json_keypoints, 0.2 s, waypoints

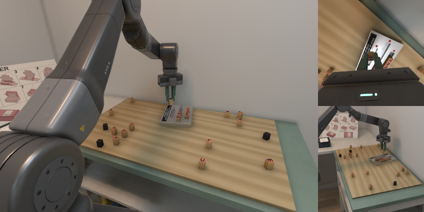R 731 -109 94, 1 0 -100, 46 -89 0, 17. Camera -87 -232 423, 89 20 -41, 20 -98 -4
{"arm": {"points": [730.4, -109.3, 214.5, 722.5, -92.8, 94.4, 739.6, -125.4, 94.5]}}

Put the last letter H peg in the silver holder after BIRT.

{"arm": {"points": [712.9, -144.0, 210.5, 710.6, -134.0, 90.5, 715.1, -153.5, 90.5]}}
